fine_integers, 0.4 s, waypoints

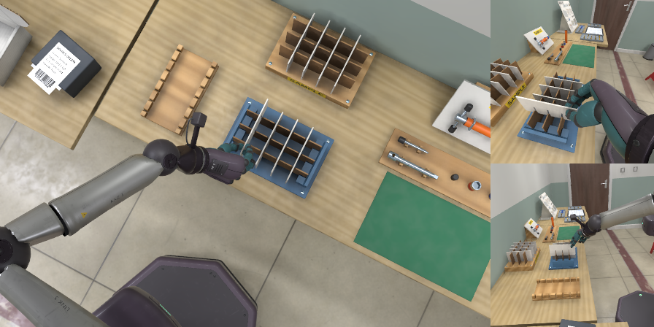R 510 261 119, 53 16 -83, 31 -95 2, 0, tips 15 39 124, 23 53 125, 6 54 125, -10 43 56, -22 42 51. Camera 383 78 1389, 8 12 -99, 77 -64 -1
51044,26106,11863,-28979,-4663,-8833,0,1482,3940,12401,2324,5282,12500,604,5445,12512,-1000,4300,5553,-2195,4170,5094

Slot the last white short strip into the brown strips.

51023,26136,8500,-28970,-4675,-8828,0,1613,4717,12115,2218,4784,12348,578,5174,12376,-1017,4284,5562,-2124,4085,5176
